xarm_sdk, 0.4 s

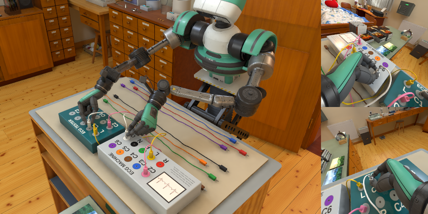R 762 -129 914, 41 58 -70, 78 -63 -6, 1, tips 14 34 124, 16 55 125, 6 45 62, -10 43 56, -22 42 51. L 693 46 920, 62 -42 -66, -55 -84 2, 0, tips 13 -36 124, 17 -57 125, 7 -45 63, -10 -43 56, -22 -42 51. Camera 1235 738 1613, -60 -58 -55, -70 71 2
right.set_servo_cartesian([761.5, -128.8, 914.2, -175.2, -45.1, 47.7])
right.set_gripper_position(7)
right.move_thumb(14.4, 34.1, 123.7)
right.move_index(16.4, 55.1, 125.5)
right.move_middle(6.4, 44.7, 62.5)
right.move_ring(-10.3, 43.0, 55.6)
right.move_little(-21.9, 41.6, 50.6)
left.set_servo_cartesian([693.4, 46.2, 919.8, 178.2, -48.5, -31.8])
left.set_gripper_position(0)
left.move_thumb(13.0, -36.3, 123.7)
left.move_index(16.9, -57.0, 125.4)
left.move_middle(6.6, -45.0, 63.1)
left.move_ring(-9.9, -42.9, 55.8)
left.move_little(-21.8, -41.7, 51.2)

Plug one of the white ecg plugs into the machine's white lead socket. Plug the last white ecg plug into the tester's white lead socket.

right.set_servo_cartesian([763.2, -127.2, 895.2, -174.8, -44.8, 47.5])
right.set_gripper_position(3)
right.move_thumb(21.5, 69.2, 106.7)
right.move_index(24.3, 20.2, 104.5)
right.move_ring(-10.6, 42.5, 55.9)
right.move_little(-21.3, 41.2, 51.5)
left.set_servo_cartesian([695.2, 43.1, 900.5, 178.1, -48.1, -31.7])
left.move_thumb(17.5, -70.2, 106.7)
left.move_index(23.2, -22.2, 104.5)
left.move_middle(6.6, -45.0, 63.0)
left.move_ring(-10.0, -43.2, 55.6)
left.move_little(-21.2, -40.8, 51.8)
